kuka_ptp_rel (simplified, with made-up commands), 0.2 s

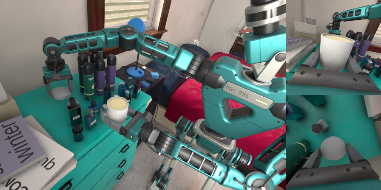R joints -58 111 34 47 -64 79 -99, 402 -667 897, 0 0 -100, 93 -36 0, 78. L joints 51 -15 -74 71 91 -12 135, 380 -359 955, 9 -100 0, -100 -9 0, 76. Torso joints 134. Camera 705 -89 1385, -70 -37 -61, -57 81 17

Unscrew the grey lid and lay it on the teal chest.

R: PTP_REL {A1 -3.28, A2 2.04, A3 -6.84, A4 -1.44, A5 8.74, A6 -5.97, A7 1.87}
R: GRIP(63.5)
L: PTP_REL {A1 -0.01, A2 -0.06, A3 0.01, A4 -0.09, A5 0.09, A6 -0.02, A7 -0.12}
L: GRIP(60.0)
